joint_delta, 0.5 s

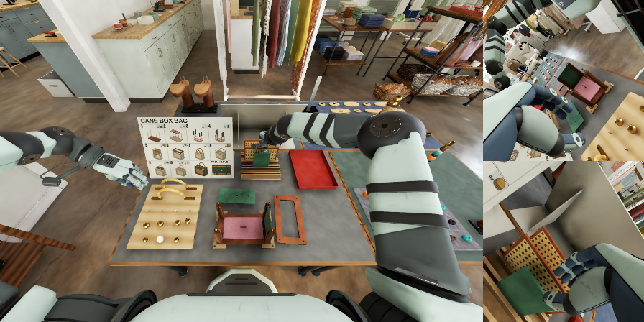R joints 114 14 44 80 35 5 -29, 644 -98 152, 4 0 -100, 99 16 4, 24, tips 12 21 105, 18 58 106, 3 57 106, -11 58 102. L joints 161 46 -12 102 -6 -71 -116, 387 325 251, -3 -17 -98, 14 97 -17, 30, tips 12 -18 105, 20 -60 105, 5 -61 106, -8 -34 56. Torso joints 743. Base. Head 0 50. Camera 131 2 679, 64 0 -77, 0 -100 0

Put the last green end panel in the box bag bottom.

R454489484476469523493489t501506499i500496499m500498499r500498500 L500500500499500500500499t500500500i500500500m500500500r500500500 E501500
